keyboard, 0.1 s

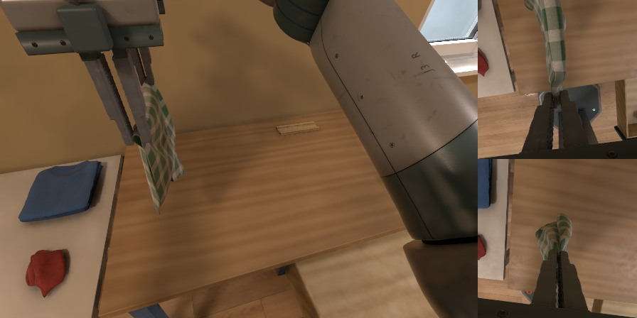R -199 187 474, 0 100 0, 97 0 25, 4. L -149 186 267, 0 100 0, 97 0 26, 11. Base. Head -14 41. Camera 1384, 0 66 75, 100 0 0

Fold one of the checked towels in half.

L> x9
